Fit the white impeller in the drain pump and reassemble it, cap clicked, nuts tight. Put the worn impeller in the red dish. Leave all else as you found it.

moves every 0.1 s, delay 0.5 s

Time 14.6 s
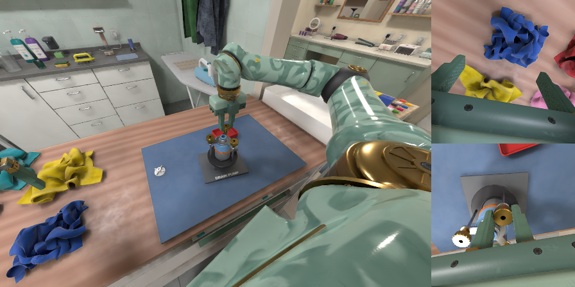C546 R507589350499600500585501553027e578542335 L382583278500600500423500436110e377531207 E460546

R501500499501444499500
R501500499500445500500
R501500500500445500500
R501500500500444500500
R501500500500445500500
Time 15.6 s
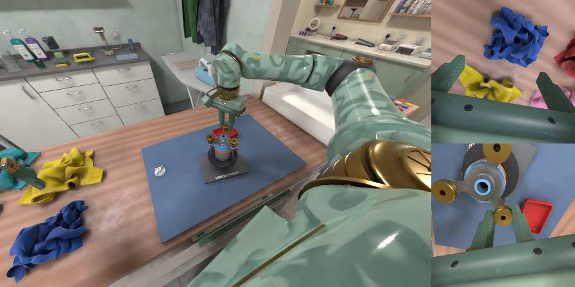C546 R507589350500600500413500549027e578538335 L382583278500600500423500436110e377531207 E460546

hold
R501500500500500500500
hold
hold
R500501500500500500510
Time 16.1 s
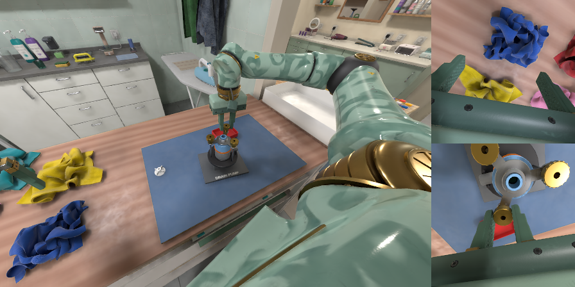C546 R507588350500600500404500471027e578536335 L382583278500600500423500436110e377531207 E460546

R500501500500504500508
R500501500500523500500e500498500
R500500499500544500500
R501499499500553500500
R501499499500555500500
R500500500500556500500
R500500500500556500500
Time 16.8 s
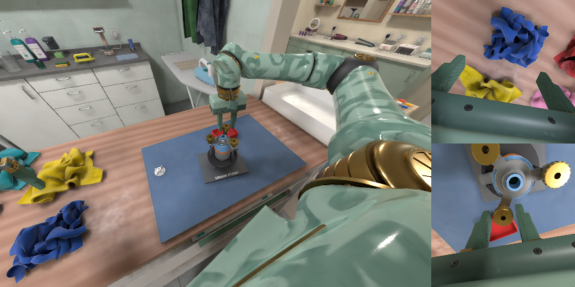C546 R507589350500600500404500473035e578536335 L382583278500600500423500436110e377531207 E460546

R500499500501555500500
R500499499501555500500
R500499499500555500500
R500499500500555500500
R500500500501555500500
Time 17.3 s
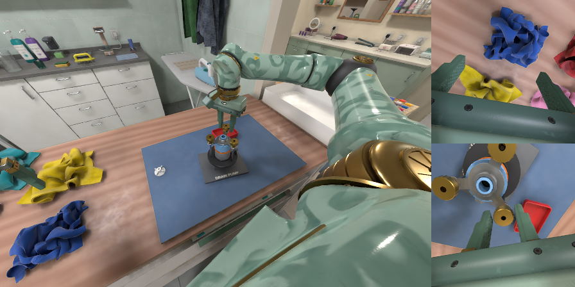C546 R507589350500600499421500562035e578538335 L382583278500600500423500436110e377531207 E460546

R501500499501555500500
R501499499500555500500
R500499499500555500500e501501500
R500500500501555500500
R500500500501556500500
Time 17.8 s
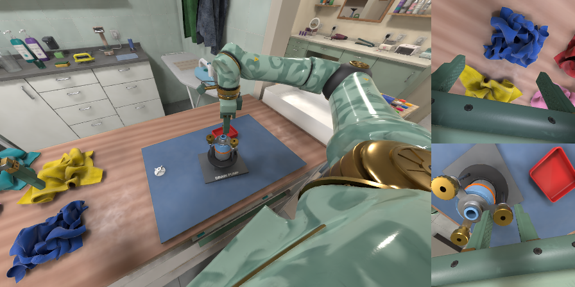C546 R507589350500600499513500599035e578540335 L382583278500600500423500436110e377531207 E460546

R500500500500555500500
R500499500500555501500
R500499499500555500500
R501499499500556500500
R500499500500556500500
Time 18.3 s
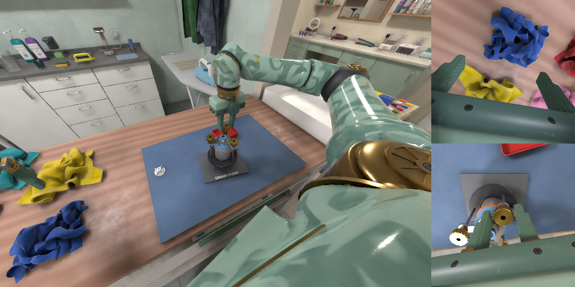C546 R507589350500600500592500539035e578542335 L382583278500600500423500436110e377531207 E460546

R500500500501555500500
R500500499500555500500
R500499499500555500500
R500499500500555500500
R500500500500551500465
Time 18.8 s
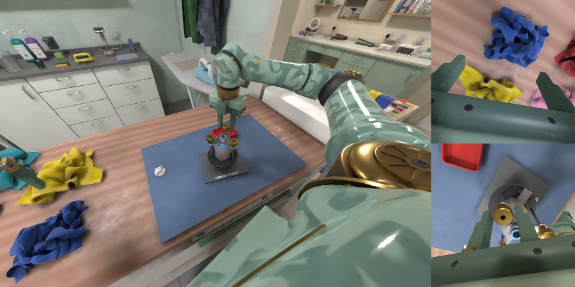C546 R507589350500600500580500440035e578545335 L382583278500600500423500436110e377531207 E460546

R501500500500532500500
R501500499500508500500
R500500499500479500500
R500500500500456500500
R501500500500447500500
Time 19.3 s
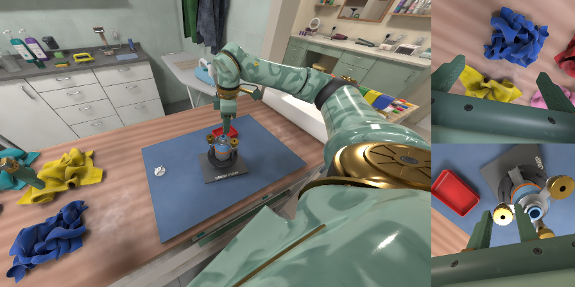C546 R507588350500600500490500401035e577549335 L382583278500600500423500436110e377531207 E460546

R501499499500445500500
R501499500500444500500
R501499500500445500500
R501499500500445500500
R501499500500445500500
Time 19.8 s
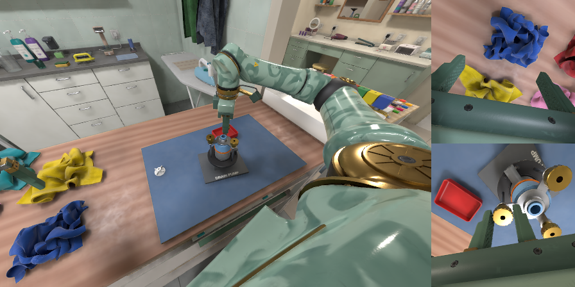C546 R507589350500600500494500400027e577549335 L382583278500600500423500436110e377531207 E460546

R501499500500444500500
R500499500500444500500
R500499500500445500500e500491500
R500499500500445500500
R500499500500445499500
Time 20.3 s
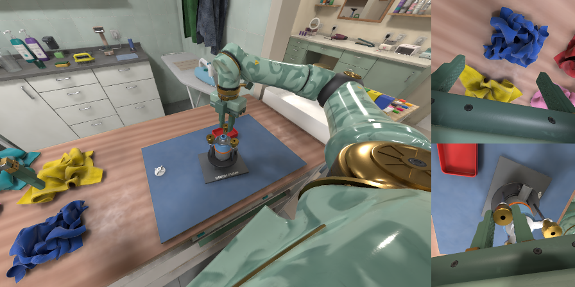C546 R507589350500600500583500444027e578546335 L382583278500600500423500436110e377531207 E460546

R500499500500444499500
R500499500500445499500
R500499500500445500500
R500499500500445500500
R500499499500445500500
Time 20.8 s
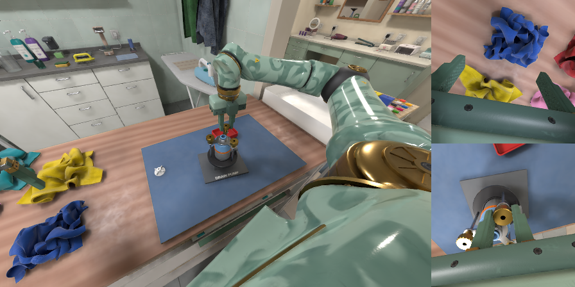C546 R507589350499600500590501543027e578542335 L382583278500600500423500436110e377531207 E460546

R500499499500444500500
R500499499500444500500
R500499499500445500500
R500498499500445500500
R500498499500444500500
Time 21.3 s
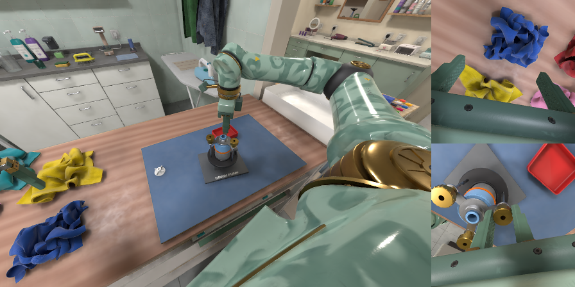C546 R507589350499600500509500600027e578540335 L382583278500600500423500436110e377531207 E460546

R500497499500444500500
R500497499500445500500e499492500
R500497499500449500500
R500497498500468500500
R500497498500488500500
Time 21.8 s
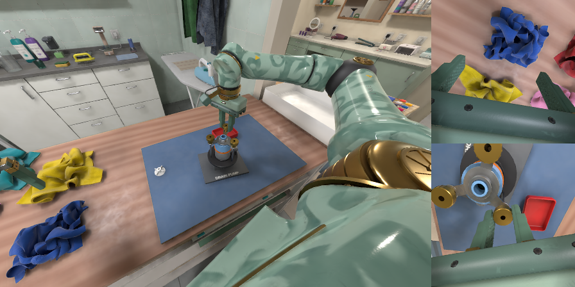C546 R507589350499600500419500558027e579538335 L382583278500600500423500436110e377531207 E460546

hold
hold
R501497499500501500510
R501498499500504500508
R501498499500523500500
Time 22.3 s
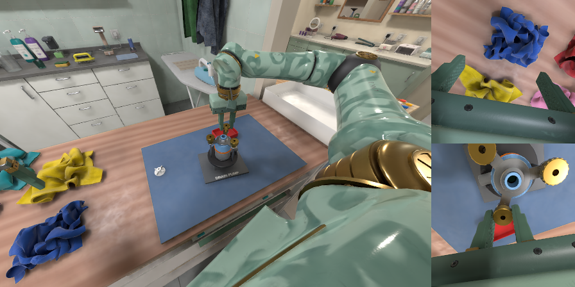C546 R507588350500600500404500473027e579535334 L382582278500600500423500436110e377531206 E460546

R500500499500544500500
R500501500500554500500
R500500500500556500500
R501500499500555500500
R501500499500556500500
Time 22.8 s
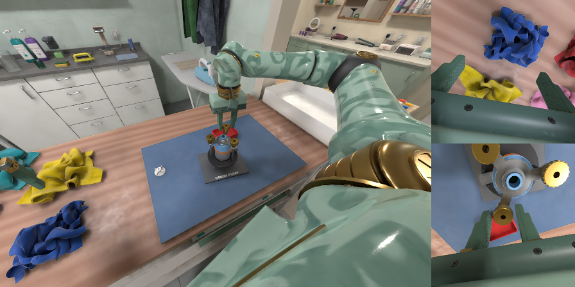C546 R507588350499600500404499473037e579535335 L382582278500600500423500436110e377531207 E460546

R500500500501555500500
R500499500500555500500
R500499499500556500500
R500500500500556500500
R500500500500555500500e500501500
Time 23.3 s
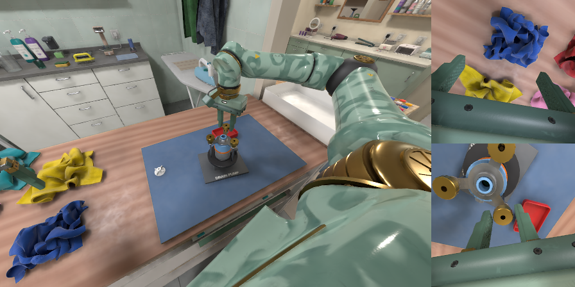C546 R507588350500600500421500561035e578537335 L382583278500600500423500436110e377531207 E460546

R500499500501555500500
R500499499501555500500
R501500499500555500500
R501500500500555500500
R500500500500556500500
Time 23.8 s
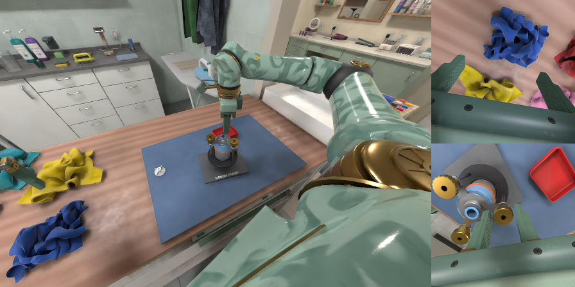C546 R507588350500600500513500599035e578540335 L382583278500600500423500436110e377531207 E460546

R500499499500555500500
R500499499500555500500
R500500500501556500500
R501500500501556500500
R501500499500556500500
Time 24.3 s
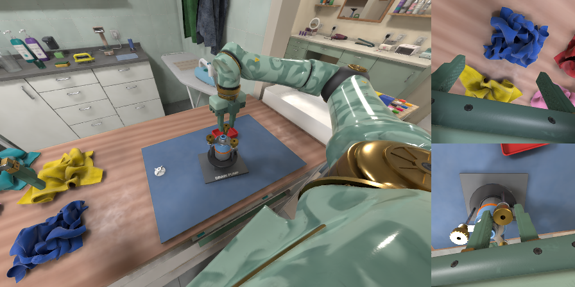C546 R507588350500600500592500539035e578542335 L382583278500600500423500436110e377531207 E460546

R500500499500555500500
R500500500500555500500
R500499500500555500500
R500499500500555500500e500504500
R500500499500551500465
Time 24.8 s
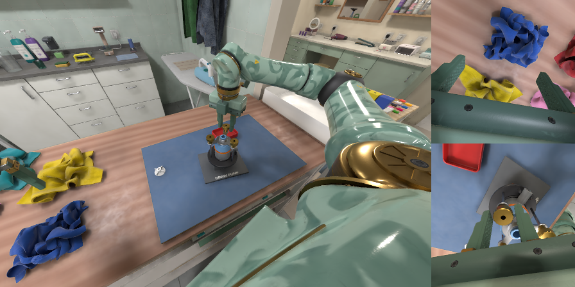C546 R507588350500600500580500440035e578545335 L382583278500600500423500436110e377531207 E460546

R500500499500533500500
R500501499500508500500
R501501500500479500500
R501501500500456500500
R501501500500445500500
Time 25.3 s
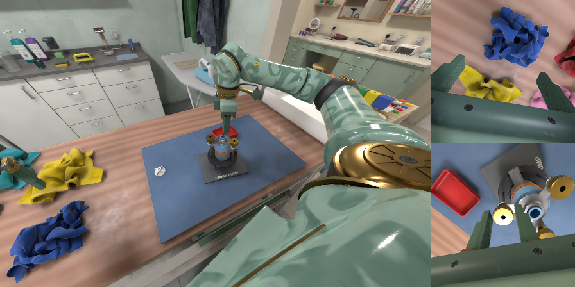C546 R507588350500600500490500401035e577549335 L382583278500600500423500436110e377531207 E460546

R501501500500443500500
R501501500500443500500
R501501500500444500500
R501501500500444500500
R501500500500444500500
